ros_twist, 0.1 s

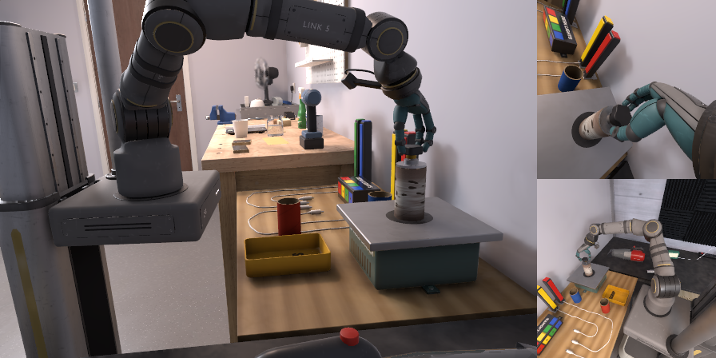R 575 -63 241, -1 -1 -100, 80 60 -1, 42, tips 13 13 104, 17 68 105, 3 68 105. Base. Camera 334 -767 365, -4 97 -24, 100 2 -5

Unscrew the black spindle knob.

twist: {linear: {x: -0.004, y: -0.001, z: -0.001}, angular: {x: 0.06, y: 0.00, z: -1.95}}
gripper: {position: 0.046}
thumb: {thumb_x: 0.000, thumb_y: 0.000, thumb_z: 0.000}
index: {index_x: 0.000, index_y: -0.013, index_z: 0.000}
middle: {middle_x: 0.000, middle_y: 0.000, middle_z: 0.000}
cmd_vel: {linear: {x: 0.000, y: 0.000}, angular: {z: 0.00}}
